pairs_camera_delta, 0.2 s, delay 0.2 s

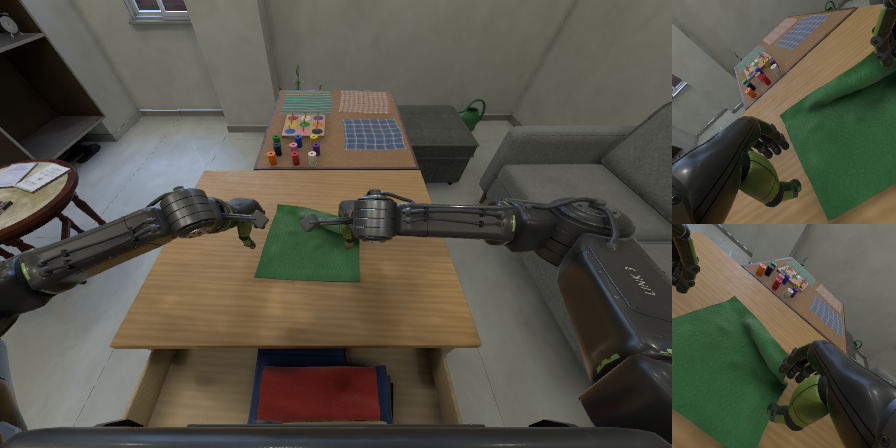R 25 27 600, -5 60 80, -10 -80 60, 44, tips 15 17 124, 21 76 125, 4 77 125, -12 76 122, -27 79 109. L -196 24 603, 3 62 78, -13 78 -62, 45, tips 15 -17 124, 21 -76 125, 4 -77 125, -12 -77 121, -28 -79 109. Base. Head 0 50. Camera 1331, 0 -64 -77

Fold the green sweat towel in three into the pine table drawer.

R: position x=-1 y=+2 z=-1 rotation rx=-0.6 ry=+1.0 rz=+1.1 grip=-1 thumb thumb_x=+0 thumb_y=+0 thumb_z=+0 index index_x=+0 index_y=+0 index_z=+0 middle middle_x=+0 middle_y=+0 middle_z=+1 ring ring_x=+0 ring_y=-1 ring_z=+0 little little_x=+0 little_y=+0 little_z=+0 | L: position x=+0 y=+2 z=-2 rotation rx=-0.1 ry=+0.0 rz=+0.1 grip=+1 thumb thumb_x=+0 thumb_y=+0 thumb_z=-1 index index_x=+0 index_y=+0 index_z=+0 middle middle_x=+0 middle_y=+0 middle_z=+0 ring ring_x=+0 ring_y=+0 ring_z=+0 little little_x=+0 little_y=+0 little_z=+0 | base forward=+0 left=+0 turn_left=+0.0
